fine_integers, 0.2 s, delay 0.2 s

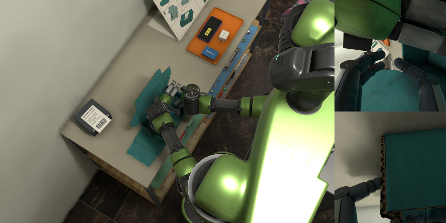R 447 -182 807, 47 2 -88, -1 100 2, 3, tips 0 -9 124, 12 12 128, -12 11 129. L 473 -181 893, 11 -91 -39, 26 40 -88, 15, tips 0 16 144, 12 -17 147, -12 -17 147. Base. Camera 83 360 2325, 23 -28 -93, -84 -54 -5
44668,-18187,80662,1,26515,349,320,0,-892,12447,1152,1157,12761,-1151,1119,12934,47322,-18086,89284,2309,24317,-15822,1543,0,1558,14423,1151,-1723,14668,-1152,-1668,14676,0,0,0

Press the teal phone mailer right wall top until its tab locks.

44561,-18268,79842,26,26565,236,40,0,352,11722,1151,109,12316,-1152,-212,12143,47322,-18044,88229,2294,24353,-15811,2323,0,2331,14728,1152,-1794,14671,-1151,-1685,14682,-2,-15,1
